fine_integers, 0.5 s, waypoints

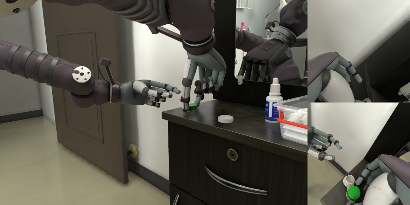R 684 -395 640, 1 21 -98, 100 -6 0, 21, tips 15 16 139, 15 68 140, 7 35 80, -9 32 70, -22 32 63. L 767 -293 644, 10 -99 -12, -99 -10 0, 22, tips 15 -15 140, 15 -69 141, 6 -35 80, -9 -32 70, -22 -32 63. Camera 92 -680 789, 81 54 -21, 55 -84 -4
68372,-39479,64030,-21703,-20526,-2308,2121,1508,1551,13938,1494,6836,14027,652,3507,8006,-888,3222,7024,-2232,3173,6278,76673,-29300,64397,13746,-12397,12207,2247,1489,-1460,13994,1507,-6915,14065,639,-3499,7976,-872,-3224,6985,-2235,-3170,6263

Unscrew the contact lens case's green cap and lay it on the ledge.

68344,-39534,63899,-21695,-20522,-2280,0,1617,3256,13745,1695,5249,13631,652,3511,7590,-888,3222,6624,-2232,3173,5978,76680,-29301,64384,13747,-12396,12204,2234,1506,-1461,13998,1513,-6955,14118,589,-3492,7969,-871,-3223,6994,-2233,-3170,6272
